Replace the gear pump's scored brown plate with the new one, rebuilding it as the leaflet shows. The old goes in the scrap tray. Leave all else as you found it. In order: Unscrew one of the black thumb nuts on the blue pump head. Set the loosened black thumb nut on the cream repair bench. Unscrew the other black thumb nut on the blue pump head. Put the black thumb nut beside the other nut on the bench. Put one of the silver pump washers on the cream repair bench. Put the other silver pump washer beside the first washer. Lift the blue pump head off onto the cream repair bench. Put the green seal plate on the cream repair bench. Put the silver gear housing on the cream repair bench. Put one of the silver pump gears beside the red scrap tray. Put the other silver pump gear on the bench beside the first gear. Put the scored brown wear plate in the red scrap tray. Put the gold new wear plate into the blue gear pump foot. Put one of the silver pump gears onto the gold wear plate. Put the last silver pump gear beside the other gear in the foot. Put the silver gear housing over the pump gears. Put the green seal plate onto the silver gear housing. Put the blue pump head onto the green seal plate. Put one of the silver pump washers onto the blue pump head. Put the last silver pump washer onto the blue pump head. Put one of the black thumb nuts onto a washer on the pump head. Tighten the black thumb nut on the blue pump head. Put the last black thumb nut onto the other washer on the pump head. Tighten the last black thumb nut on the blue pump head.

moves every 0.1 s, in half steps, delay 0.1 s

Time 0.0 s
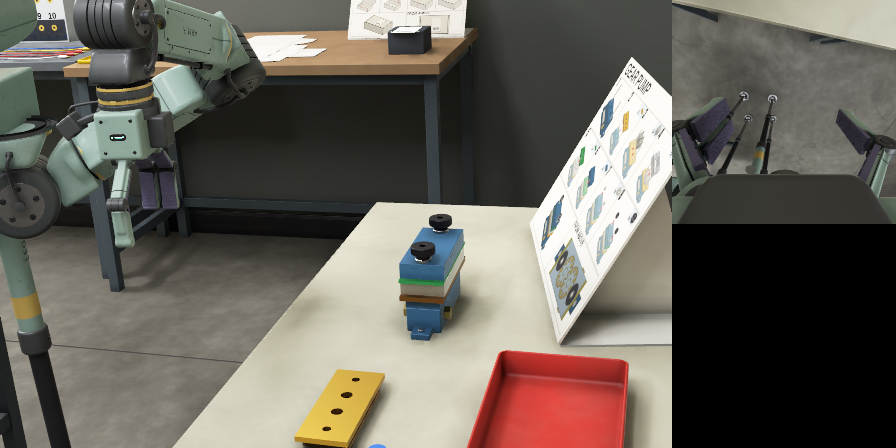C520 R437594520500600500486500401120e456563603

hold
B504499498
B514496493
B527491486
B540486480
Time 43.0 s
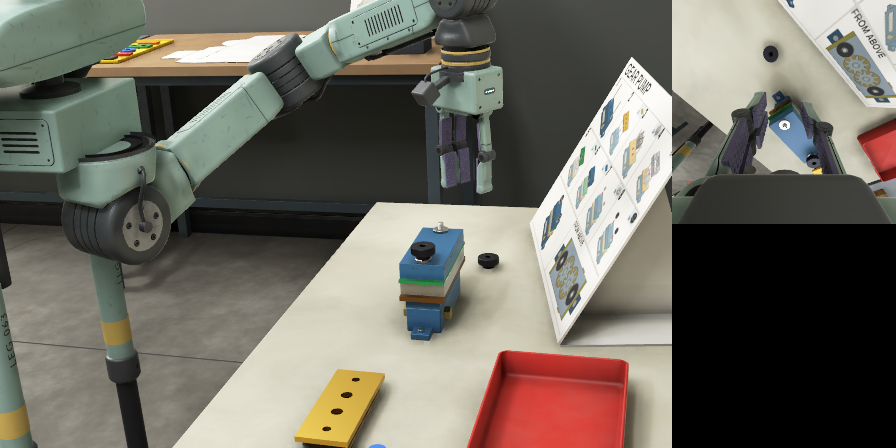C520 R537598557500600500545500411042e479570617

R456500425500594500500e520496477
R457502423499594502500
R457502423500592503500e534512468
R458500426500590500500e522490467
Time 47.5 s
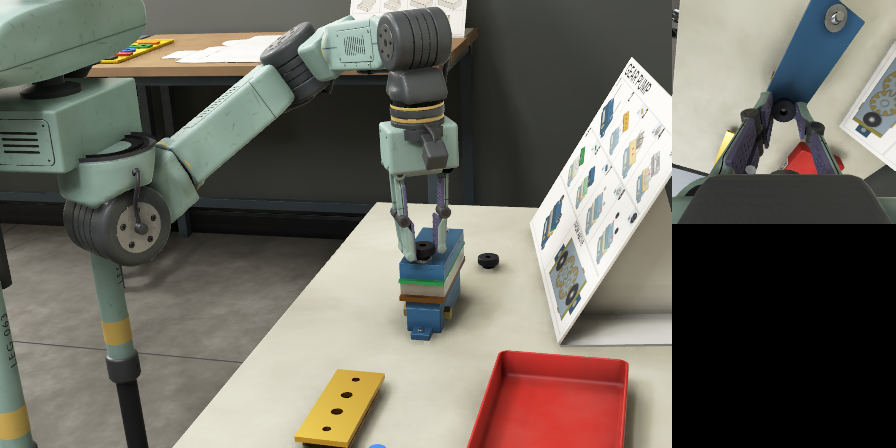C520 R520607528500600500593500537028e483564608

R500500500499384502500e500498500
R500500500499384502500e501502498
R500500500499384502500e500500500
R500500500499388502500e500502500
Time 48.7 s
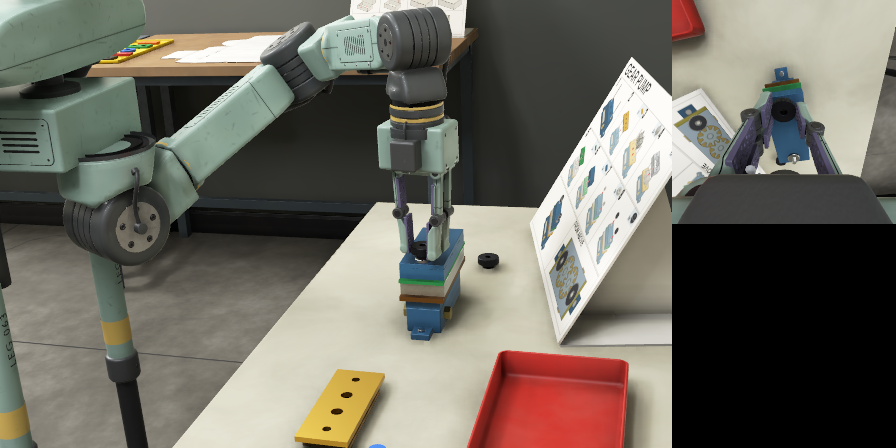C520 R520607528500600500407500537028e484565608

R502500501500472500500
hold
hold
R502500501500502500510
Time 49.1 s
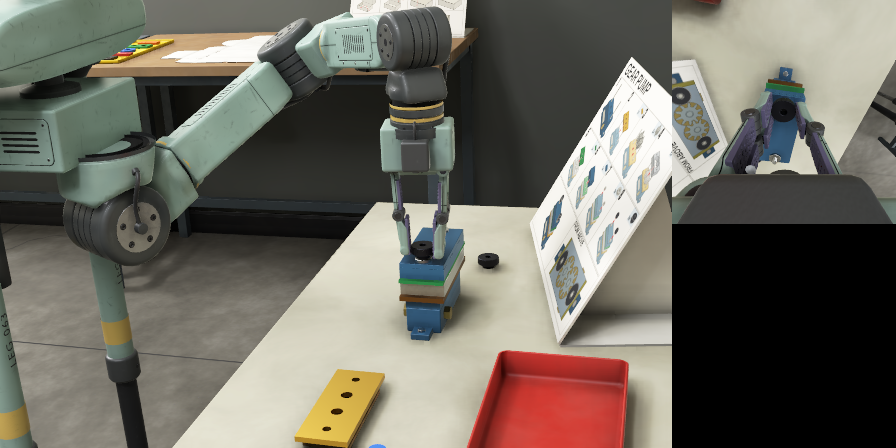C520 R520607528500600500401500516028e483563608

R502500501500502500508
hold
hold
R498500499500508500500
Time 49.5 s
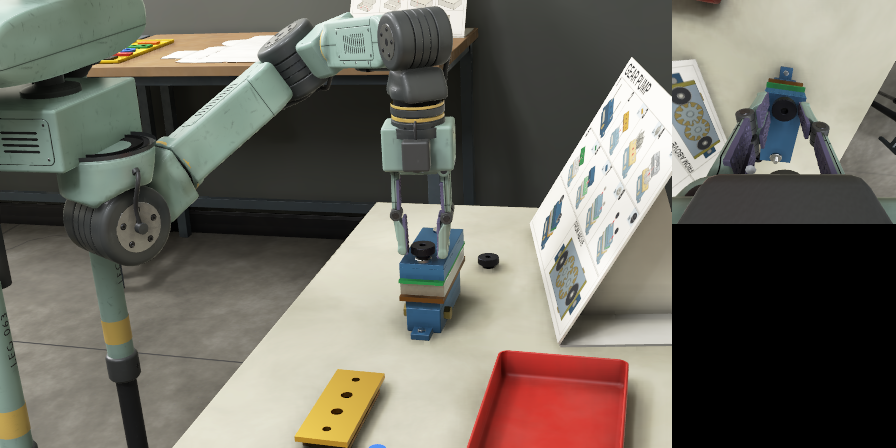C520 R520607528500600500401500517036e483563608

R498500499500546500500
R500500500500588500500e524542501
R500502500500610500500
R500502500500614500500
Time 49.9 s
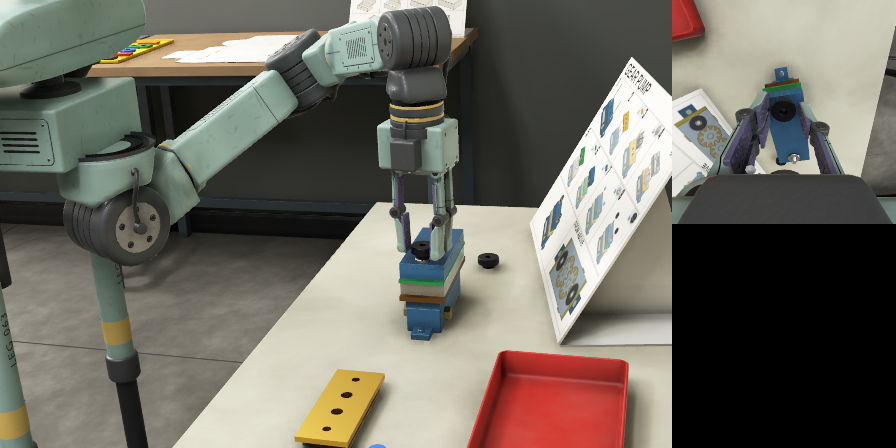C520 R520607528500600500417500556036e485567608

R500500500501614498500e512520497
R500500500501614498500e504506498
R500500500500614500500e497494500
R500500500500616500500e503504500
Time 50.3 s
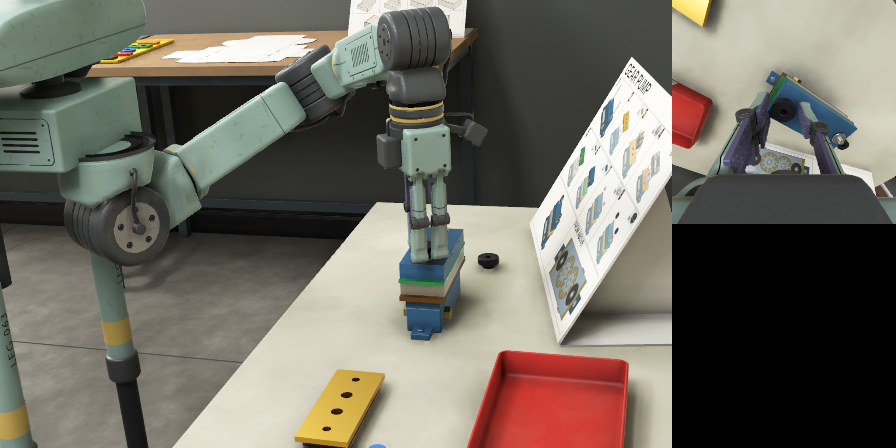C520 R520607528500600500494500600036e488573608

R502500501500616500500e501500498
R500500500500614500500e497496500
R500500500500614500500e500500500
R500500500500614500500e501500498
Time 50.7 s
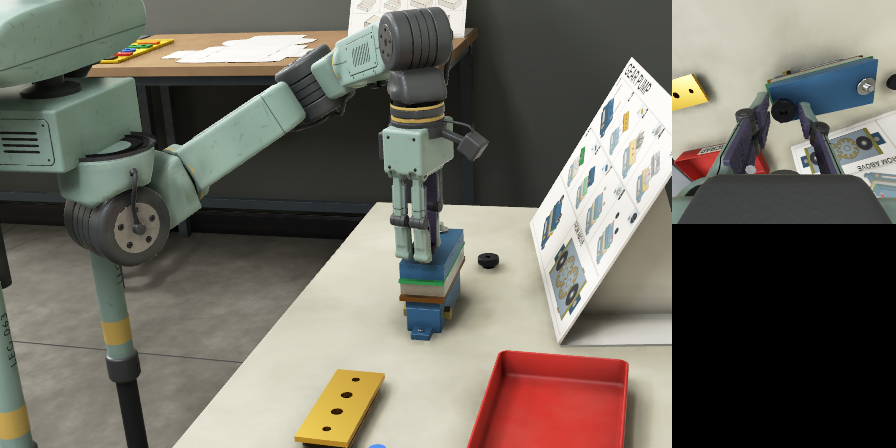C520 R520607528500600500562500579036e488573608

R500500500500616500500e503504500
R500500500498612499500e496496502
R500500500498614499500e502506501
R500500500500616500500e500500500
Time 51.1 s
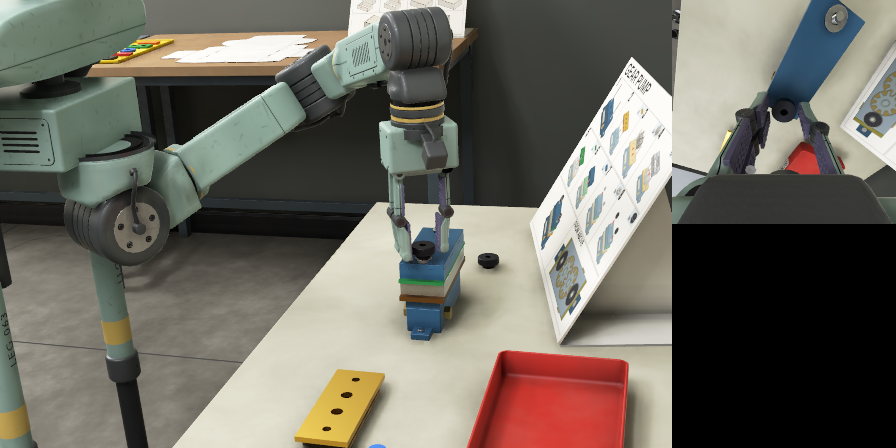C520 R520607528500600500600500508036e488573608

R500500500500616500500e501500498
R500500500501614498500e497494500
R500500500501614498500e503504500
R500500500500612500500e501502498
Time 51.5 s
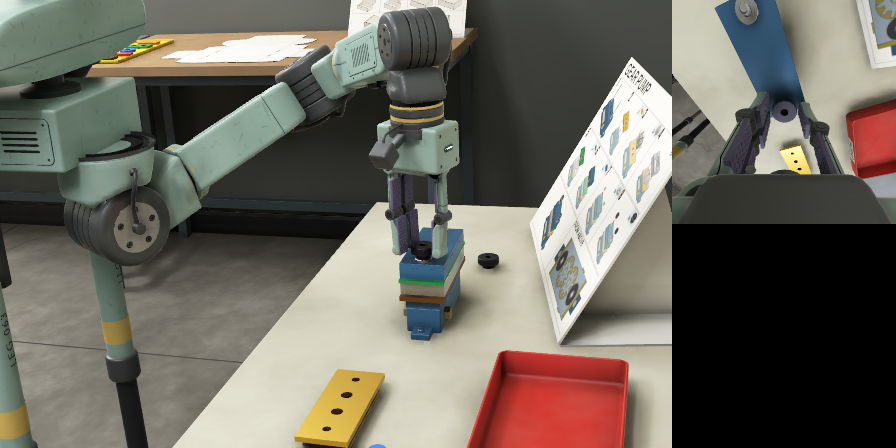C520 R520607528500600500572500431036e488573608

R500500500500612500500e497496500
R500500500500616500500e500500500
R500500500500616500500e500500500
R500500500500612500500e503504500
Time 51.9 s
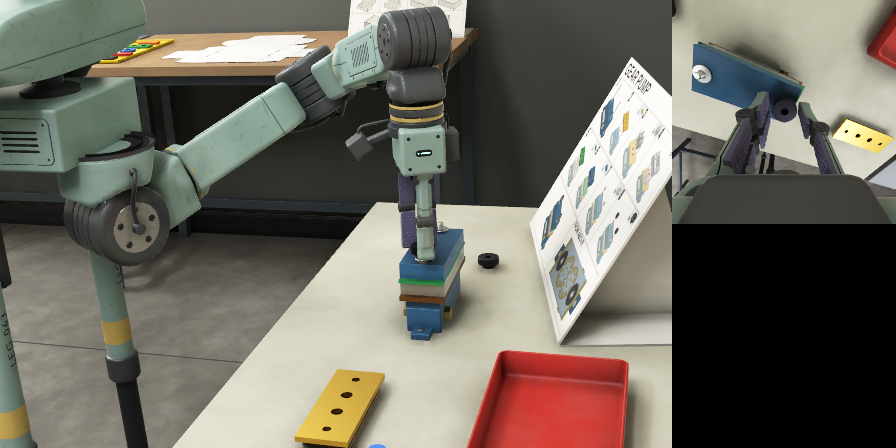C520 R520607528500600500498500400036e489573608

R500500500500614500500e500500500
R500500500500608500500e501502498
R500500500500566500500
R500500500500524500500
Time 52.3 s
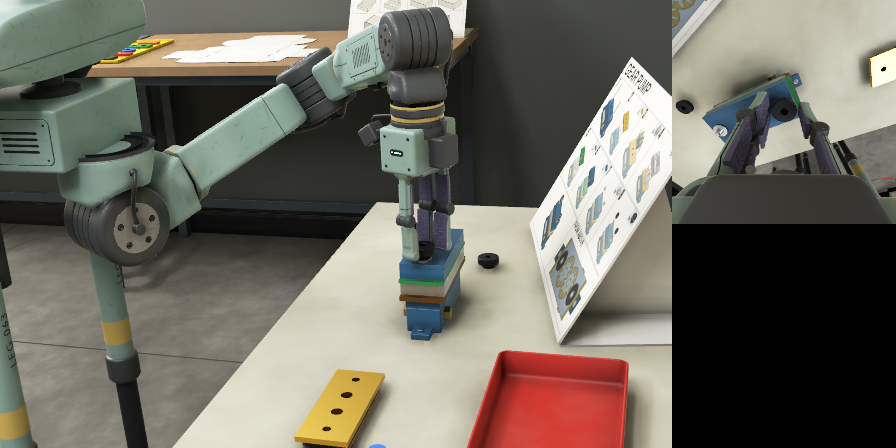C520 R520607528500600500429500430036e489574608

R500500500
R500500500501500498487
hold
R500500500500500500500
